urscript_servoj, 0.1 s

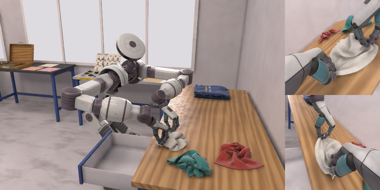R joints 82 93 -59 117 106 -44 -31, 584 -441 827, 1 2 -100, 69 72 3, 0, tips 20 53 153, 30 69 156, 7 58 153. L joints 123 7 -99 114 46 -88 100, 591 -238 824, 3 -1 -100, -98 19 -3, 0, tips 24 -51 151, 32 -71 155, 6 -67 152. Torso joints 317. Base. Camera 1023 -1729 1587, -38 87 -31, 92 40 0
servoj([1.4278, 1.6259, -1.0292, 2.0366, 1.8577, -0.7695, -0.5468]) # right
rq_move(255) # right
set_thumb([0.020, 0.053, 0.153]) # right
set_index([0.030, 0.069, 0.156]) # right
set_middle([0.007, 0.058, 0.153]) # right
servoj([2.1381, 0.1245, -1.7192, 1.9866, 0.8077, -1.5333, 1.7376]) # left
rq_move(255) # left
set_thumb([0.024, -0.051, 0.151]) # left
set_index([0.032, -0.071, 0.155]) # left
set_middle([0.006, -0.067, 0.152]) # left
set_torso([0.317])
set_base([0.000, 0.000, 0.0000])

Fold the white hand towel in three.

servoj([1.4364, 1.6267, -1.0096, 2.0428, 1.8379, -0.7939, -0.5023]) # right
set_thumb([0.026, 0.086, 0.137]) # right
set_index([0.029, 0.042, 0.144]) # right
set_middle([0.007, 0.051, 0.149]) # right
servoj([2.1476, 0.1235, -1.7000, 1.9870, 0.8330, -1.5515, 1.7318]) # left
set_thumb([0.026, -0.078, 0.139]) # left
set_index([0.029, -0.049, 0.145]) # left
set_middle([0.007, -0.060, 0.149]) # left
set_base([0.000, 0.000, 0.0003])
